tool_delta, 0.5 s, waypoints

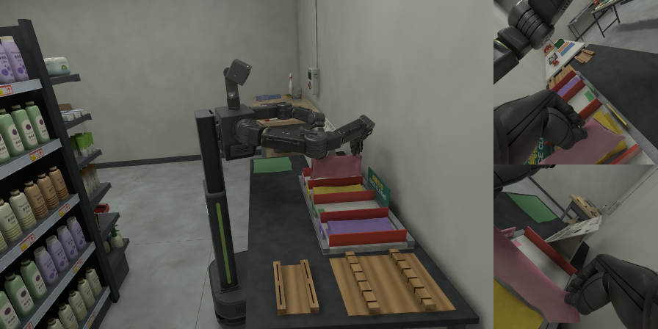R 486 568 1468, 0 100 3, 2 -3 100, 0, tips 13 26 104, 17 38 104, 3 36 104, -11 38 102, -23 40 92. L 302 570 1456, -1 100 0, 2 0 100, 1, tips 14 -26 104, 18 -40 105, 3 -39 106, -11 -38 103, -24 -40 92. Base. Camera 782, -4 37 93, 100 10 0

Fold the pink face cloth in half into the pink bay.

R496498503500500500500t504531485i498484491m502494496r500501500l500501500 L496498502500500500499t503468485i496518491m501510494r500499500l500500500
